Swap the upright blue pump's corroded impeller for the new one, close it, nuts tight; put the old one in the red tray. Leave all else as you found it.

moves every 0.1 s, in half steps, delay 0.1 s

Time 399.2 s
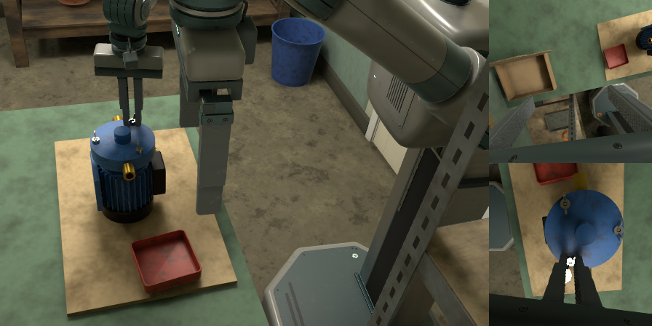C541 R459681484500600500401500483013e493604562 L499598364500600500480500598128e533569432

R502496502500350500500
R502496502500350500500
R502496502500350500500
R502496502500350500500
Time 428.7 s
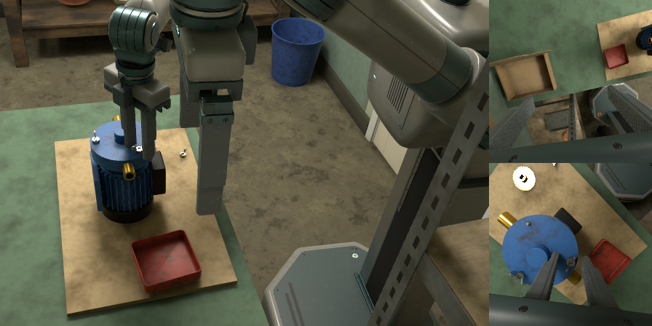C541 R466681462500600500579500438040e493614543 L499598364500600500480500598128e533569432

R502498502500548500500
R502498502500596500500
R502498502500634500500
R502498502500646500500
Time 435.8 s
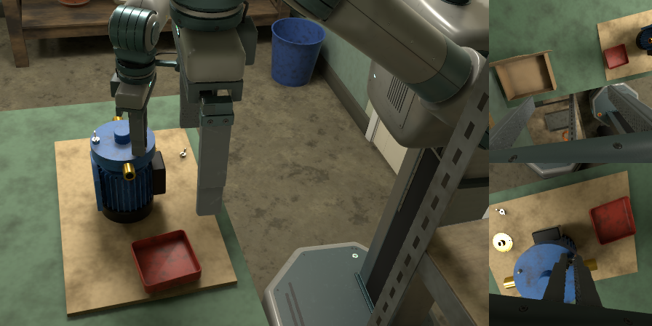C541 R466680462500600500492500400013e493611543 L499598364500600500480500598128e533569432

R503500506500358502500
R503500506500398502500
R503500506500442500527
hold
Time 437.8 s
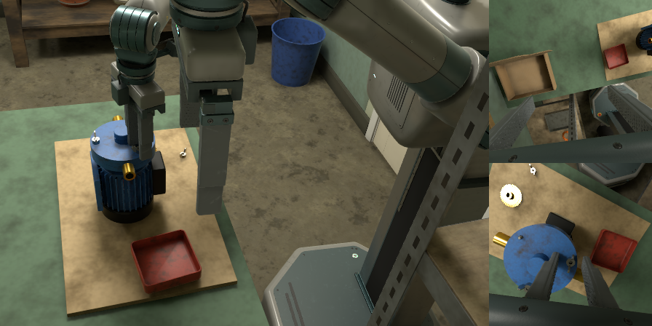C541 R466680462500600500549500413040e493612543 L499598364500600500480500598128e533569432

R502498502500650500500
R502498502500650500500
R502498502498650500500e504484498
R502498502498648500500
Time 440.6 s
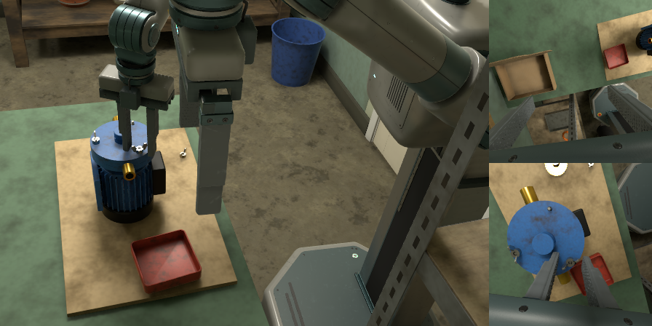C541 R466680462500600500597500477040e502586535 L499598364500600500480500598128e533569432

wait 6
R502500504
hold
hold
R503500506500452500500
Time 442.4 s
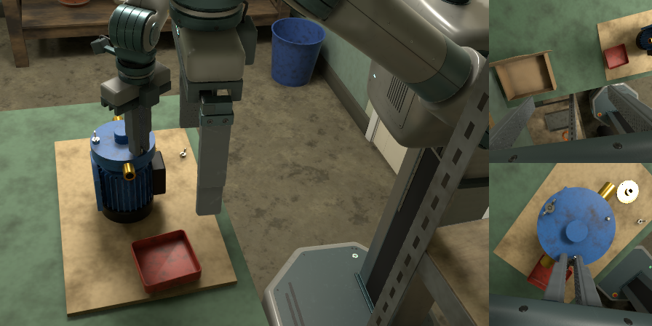C541 R466680462500600500557500582013e498593539 L499598364500600500480500598128e533569432

R505498506500350500500
R505498506500350500500
R505498506500350500500
R503498506502350500500
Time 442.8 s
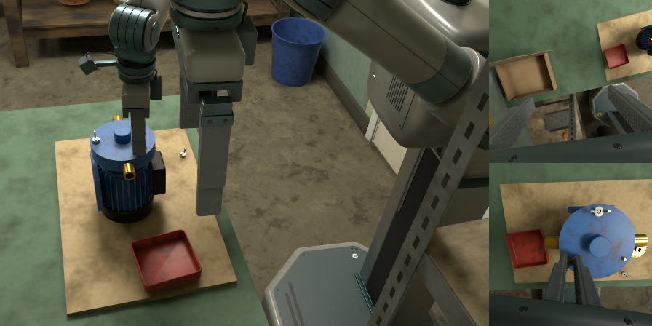C541 R466680462500600500478500597013e497598541 L499598364500600500480500598128e533569432

R503498506502350500500
R503498506502350500500e494528499
R503498506502348500500
R503498506502348500500
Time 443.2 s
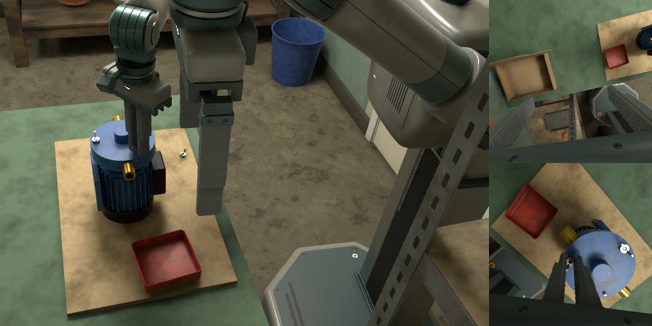C541 R466680462500600500418500558013e495602542 L499598364500600500480500598128e533569432

R503498506502350500500
R503498506500350500500
R503498506500350500500
R503498506500350500500e498516498
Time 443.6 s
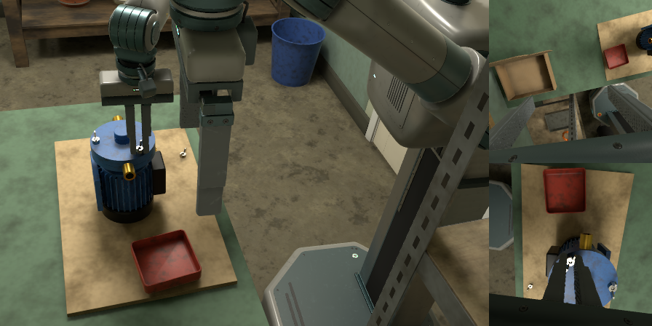C541 R466680462500600500405500467013e494606543 L499598364500600500480500598128e533569432

R503498506502350500500
R503498506502350500500
R503498506500350500500
R503498506500350500500
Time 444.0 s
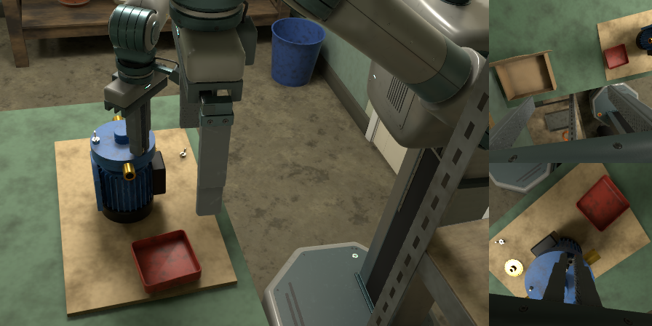C541 R466680462500600500461500408013e494608543 L499598364500600500480500598128e533569432

R503498506500350500500
R503498506500350502500
R503498506500358502500
R503498506500396500500
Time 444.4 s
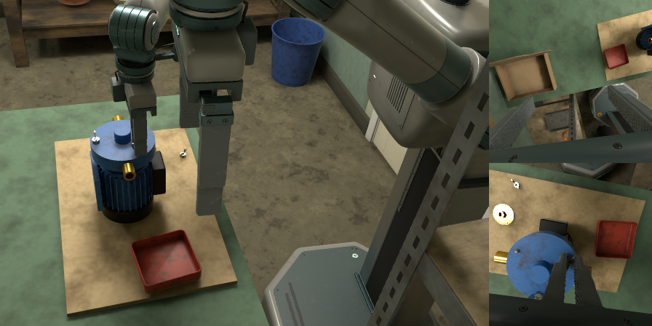C541 R466680462500600500542500409013e493611543 L499598364500600500480500598128e533569432

R503498506500440500527
hold
hold
hold
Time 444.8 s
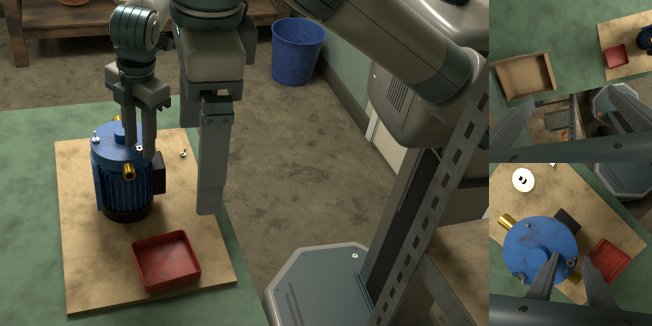C541 R466680462500600500578500437040e493612544 L499598364500600500480500598128e533569432

hold
hold
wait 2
R502498502500548500500
R502498502500594500500e503488494
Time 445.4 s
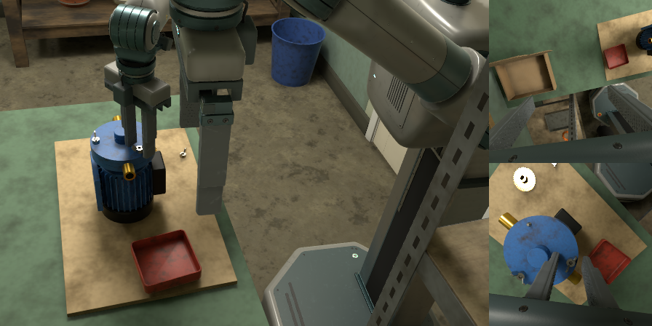C541 R466680462500600500578500438040e493612544 L499598364500600500480500598128e533569432

R502498502500632500500
R502498502500644500500
R502498502500648500500
R502498502500650500500
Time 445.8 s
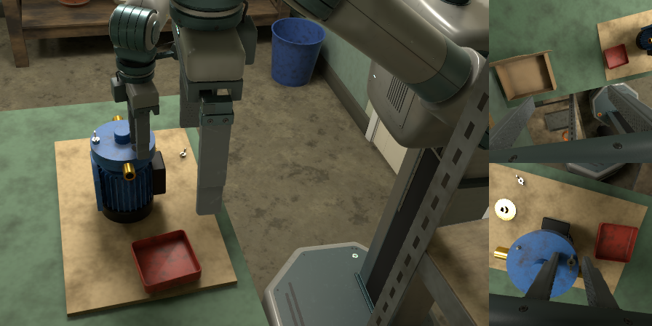C541 R466680462500600500530500405040e493610543 L499598364500600500480500598128e533569432

R502496502500650500500
R502498502500650500500
R502498502500650500500
R502498502500650500500
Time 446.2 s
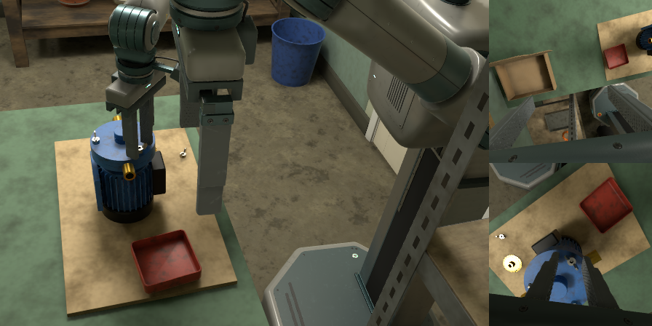C541 R466680462500600500449500414040e494608543 L499598364500600500480500598128e533569432

R502498502500648502500e505482493
R502498502498648502500
R502496502498648502500
R502498502498650500500
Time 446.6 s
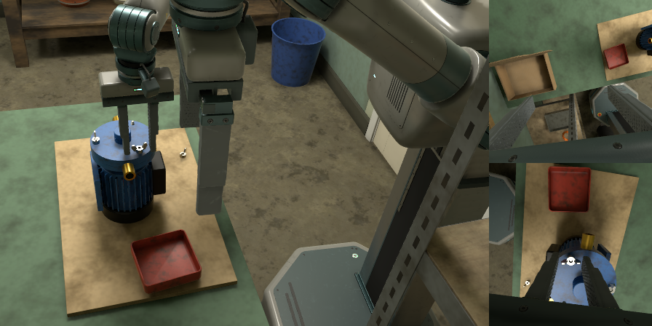C541 R466680462500600500402500481040e495605542 L499598364500600500480500598128e533569432

R502498502500650500500
R502498502500650500500e509480487
R502498502500650500500
R502498502500650500500
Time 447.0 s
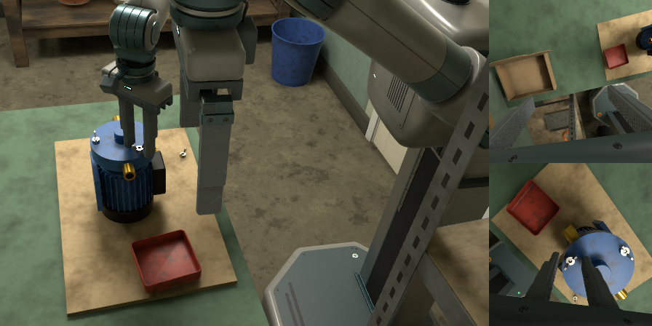C541 R466680462500600500414500552040e495602542 L499598364500600500480500598128e533569432

R502496502500650500500
R502498502500650500500
R500496502500650500500
R502498502500650500500
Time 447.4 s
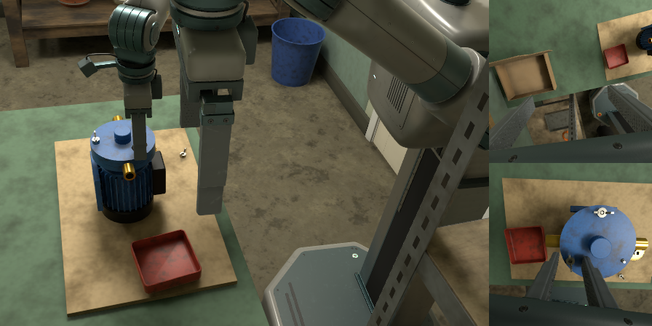C541 R466680462500600500482500598040e497597540 L499598364500600500480500598128e533569432

R502498502500650502500e512474484
R502498502500648502500
R502498504500648502500
R502498504500648500500
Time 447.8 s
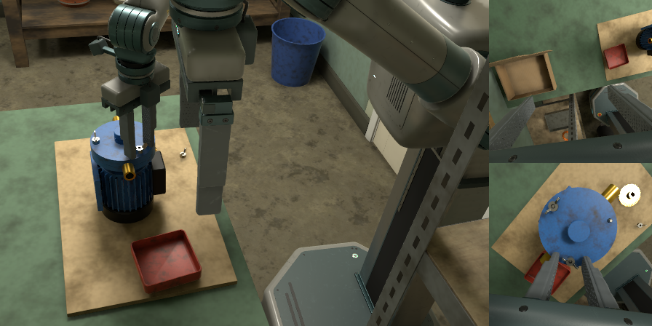C541 R466680462500600500569500572040e499593538 L499598364500600500480500598128e533569432

R502498504500640500500
R502498502500632500500e519472474
R502496502500604500500e523466469
R502496502498566500500
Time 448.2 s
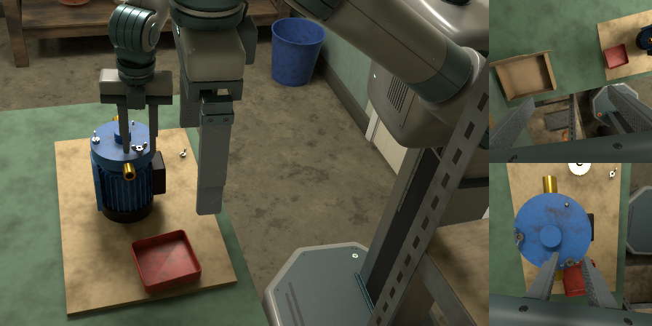C541 R466680462500600500600500501040e501588536 L499598364500600500480500598128e533569432

R502496502498530500460
hold
hold
hold
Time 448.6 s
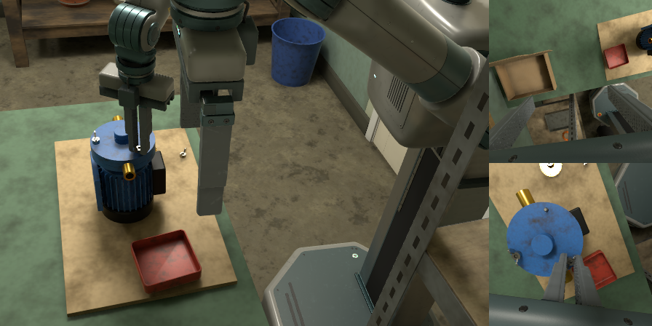C541 R466680462500600500596500472013e504583534 L499598364500600500480500598128e533569432

hold
hold
R502498504500452500500
R502498504500406500500
R502498504500368500500
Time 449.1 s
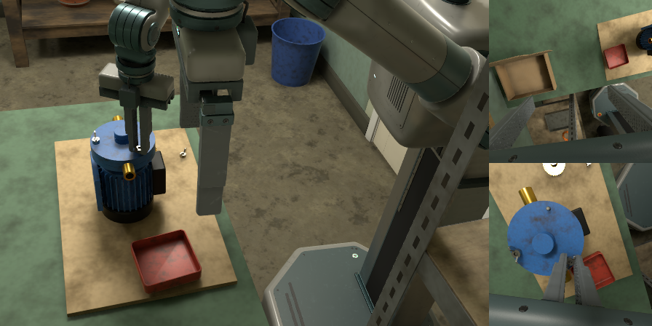C541 R466680462500600500597500477013e504584534 L499598364500600500480500598128e533569432

R502498504500356500500
R502498504500352500500
R502498504500352500500
R502498504500350500500
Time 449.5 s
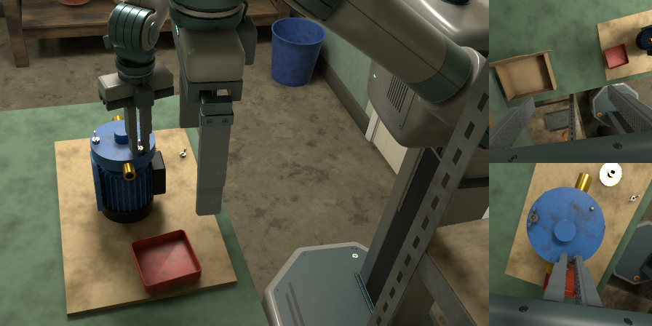C541 R466680462500600500586500551013e500589537 L499598364500600500480500598128e533569432

R502498504500350500500
R502498504500350500500
R502498504500350500500e491530505
R502498504500350500500
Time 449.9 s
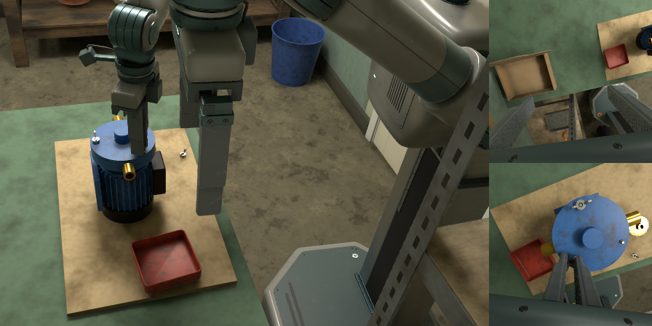C541 R466680462500600500509500600013e498595539 L499598364500600500480500598128e533569432

R502498504500350500500
R502498504500350500500
R502498504500350500500
R502498504500350500500
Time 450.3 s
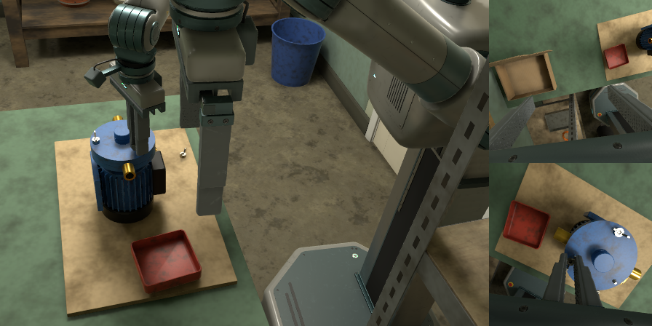C541 R466680462500600500432500573013e496599541 L499598364500600500480500598128e533569432

R502498504500350500500
R502498504500352500500
R502498504500352500500e494524499
R502498504500350500500
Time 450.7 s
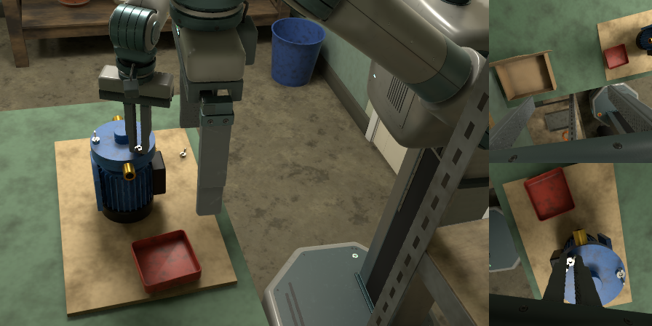C541 R466680462500600500400500499013e495603542 L499598364500600500480500598128e533569432

R502498504500350500500
R502498504500350500500
R502498504500350500500
R502498504500350500500
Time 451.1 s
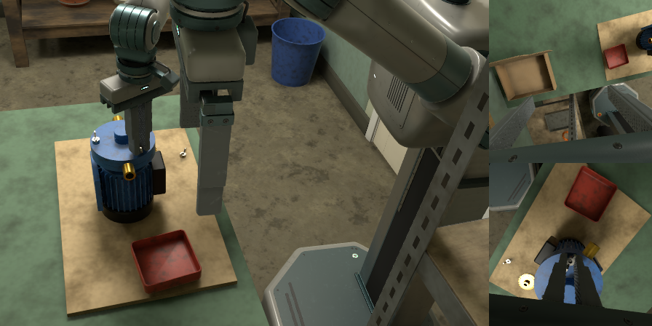C541 R466680462500600500434500425013e494606543 L499598364500600500480500598128e533569432

R502498504502350500500
R502498504502350500500e499516492
R502498504502350500500
R502498504500350500500
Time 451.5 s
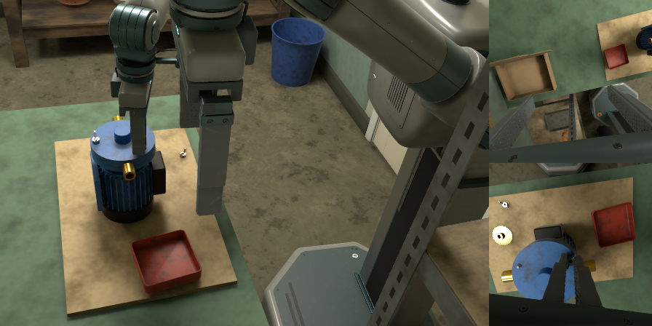C541 R466680462500600500513500401013e493609543 L499598364500600500480500598128e533569432

R502498504500358500500
R502498504500396500500
R502498504500442500527
hold
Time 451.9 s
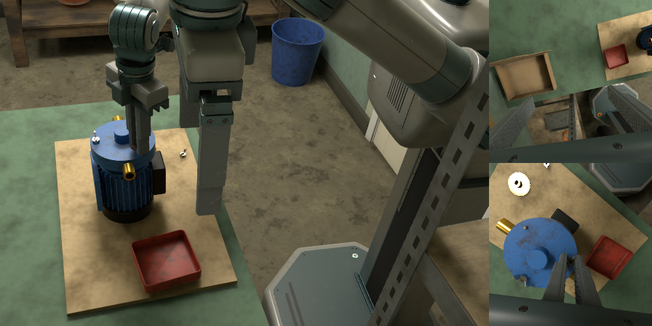C541 R466680462500600500575500434013e493611543 L499598364500600500480500598128e533569432

hold
hold
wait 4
R502498500
hold
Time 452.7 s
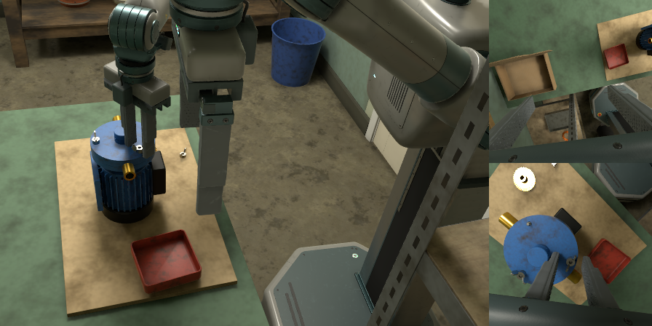C541 R466680462500600500578500438040e493612543 L499598364500600500480500598128e533569432

hold
R502498502
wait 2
R502498504500542500500
R502498502500586500500
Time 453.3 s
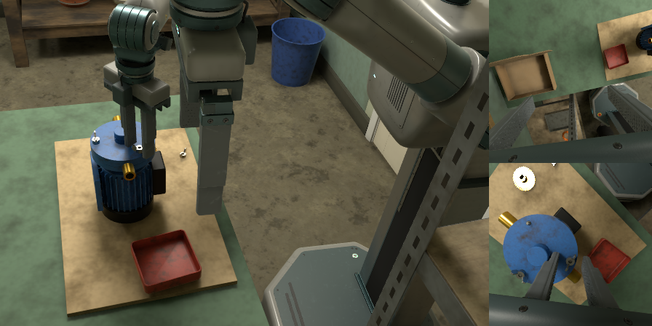C541 R466680462500600500578500438040e493612543 L499598364500600500480500598128e533569432

R502498502500620500500e503488494
R502498502500632500500
R502498502500636500500
R502498502500638500500
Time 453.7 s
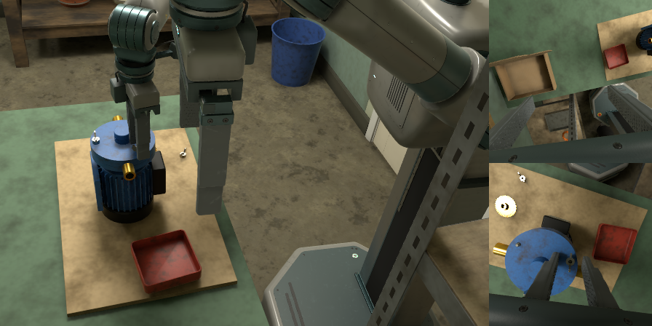C541 R466680462500600500535500406040e493610543 L499598364500600500480500598128e533569432

R502496502500638500500
R502498502500638500500
R502498502500636500500
R502498502500636500500
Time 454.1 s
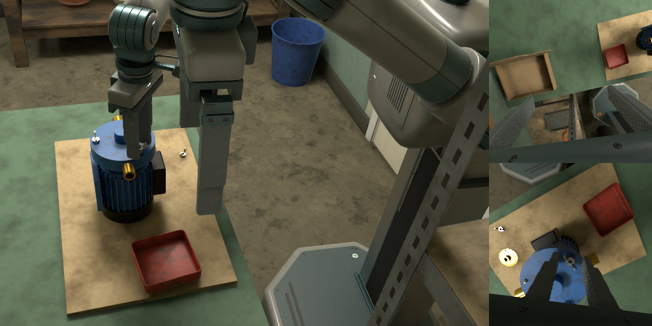C541 R466680462500600500459500409040e494608542 L499598364500600500480500598128e533569432

R502498504500636500500e505480493
R502498504500638502500
R502498502500638502500
R502498502500630500500
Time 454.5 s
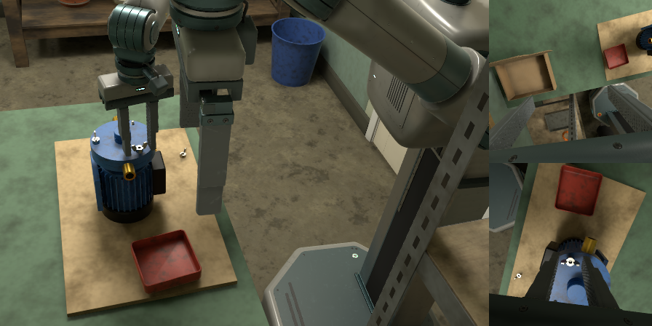C541 R466680462500600500411500454040e495604542 L499598364500600500480500598128e533569432

R502498502498594500500
R502498504498552500460
R502498504
R502498504500506500500
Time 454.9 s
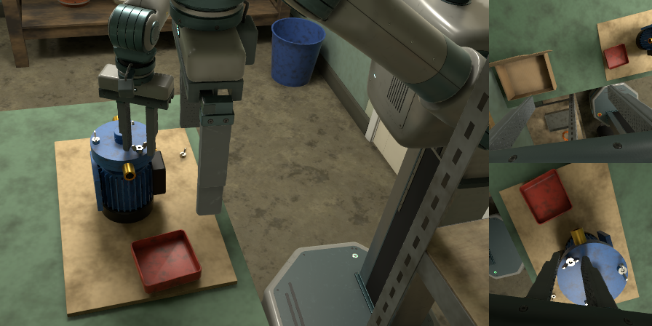C541 R466680462500600500402500520025e495602542 L499598364500600500480500598128e533569432

hold
hold
hold
R502498502500454500500
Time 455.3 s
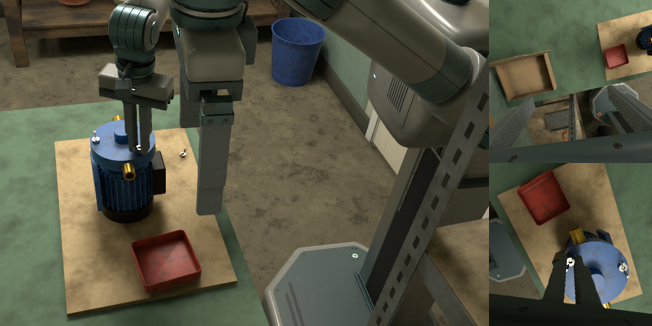C541 R466680462500600500403500523013e495602542 L499598364500600500480500598128e533569432

R502498502500406500500
R502498502500368500500
R502496502500356500500
R502494502500354500500
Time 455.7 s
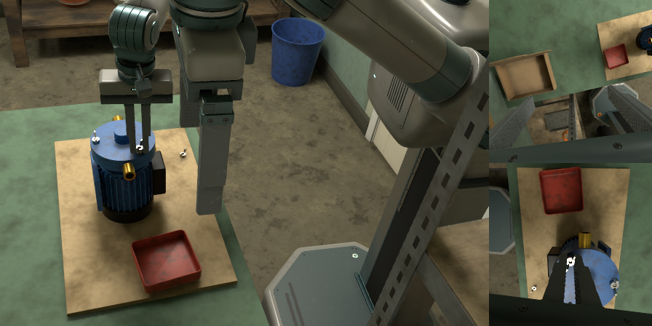C541 R466680462500600500401500484013e495604542 L499598364500600500480500598128e533569432

R502490502500360500500
R502490502500398500500
R502492504500442500500
hold
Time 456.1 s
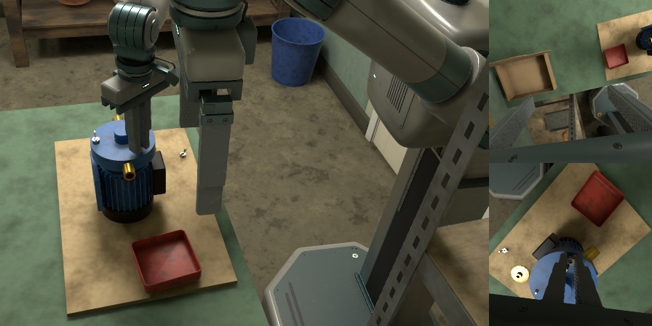C541 R466679462500600500443500418013e494607542 L499598364500600500480500598128e533569432

R502498502
hold
hold
R502486502
R502472502
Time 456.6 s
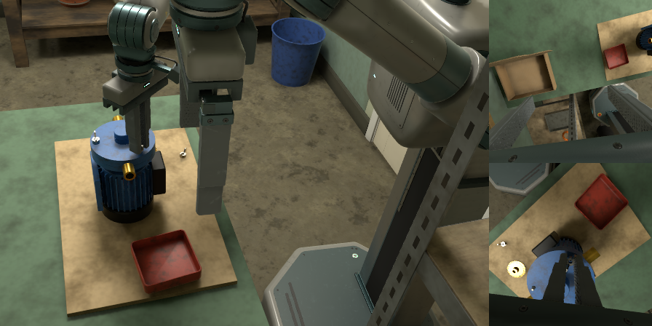C541 R466679462500600500448500415013e494607542 L499598364500600500480500598128e533569432

R502458502
R506450503500502500500
R527452503500514500500e508466503
R555458504500528500500
